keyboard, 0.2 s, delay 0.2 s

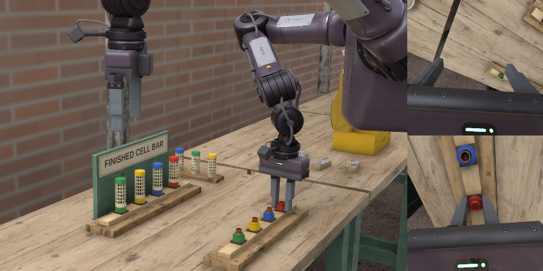R 199 502 1384, -1 100 0, -82 0 57, 24. L -130 227 1057, 0 100 0, 13 0 99, 110. Base. Camera 549, 1 24 97, 100 -2 0

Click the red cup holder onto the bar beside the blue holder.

R> z17
